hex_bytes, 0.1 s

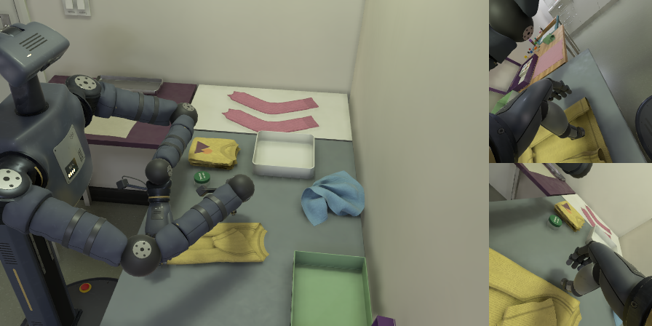R -27 978 1075, -1 99 14, -7 -14 99, 30, tips 15 24 124, 21 70 125, 4 69 125, -13 70 122, -28 72 109. L -240 1004 917, 0 99 -11, -7 11 99, 80, tips 15 0 124, 21 -94 125, 3 -94 125, -13 -95 122, -28 -96 107. Base. Camera 1042, 1 60 80, 100 -1 0

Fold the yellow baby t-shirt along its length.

8007E07E38007FC81D79580079A80080086680080086680080085A8008008668007FF80B7F28007FD7E44878007F380080080D80080080080080085A80080084D81A800800800
